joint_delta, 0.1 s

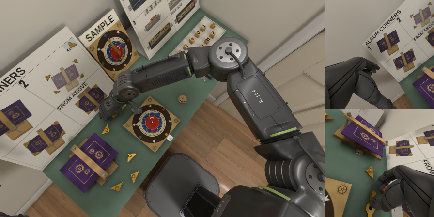R joints 86 35 -108 86 102 -35 -24, 557 -79 30, -1 -1 -100, 41 91 -1, 29, tips 13 19 105, 20 60 105, 5 60 105, -8 34 56, -18 33 50. L joints 123 58 -112 116 76 -68 61, 524 222 256, 0 0 -100, -100 0 0, 81, tips 13 10 103, 18 -89 104, 3 -90 105, -11 -90 102, -24 -88 86. Torso joints 680. Base. Camera 347 -50 685, 11 -26 -96, -78 -62 8

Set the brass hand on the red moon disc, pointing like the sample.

R497502502501501505497499t500500500i500501500r500500500l501500501 B500500500
